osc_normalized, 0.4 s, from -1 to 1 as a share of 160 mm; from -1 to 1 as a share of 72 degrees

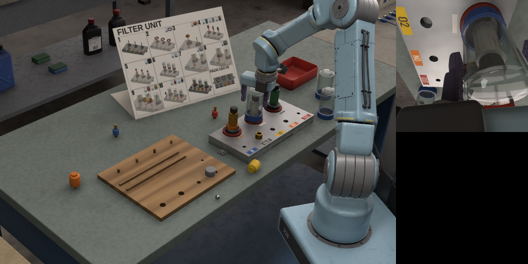R 91 -480 953, -1 -1 -100, 71 -71 0, 62. Base. Camera 802 1040 1918, -26 -80 -55, -96 29 4

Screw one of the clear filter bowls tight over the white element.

[-0.050, -0.116, 0.003, 0.000, 0.005, 0.562, -0.72, 0.000, 0.000, 0.000]
